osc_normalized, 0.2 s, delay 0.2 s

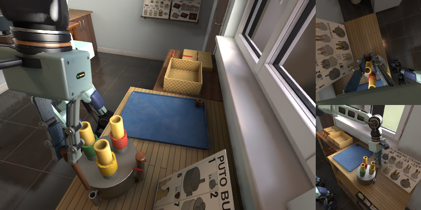R 446 -515 321, 0 -26 -97, -100 0 0, 19. Base. Camera 634 -643 586, -12 75 -66, 98 20 6

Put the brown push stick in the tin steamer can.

[0.004, 0.000, -0.109, 0.012, -0.008, -0.001, 1.00, 0.000, 0.000, 0.000]
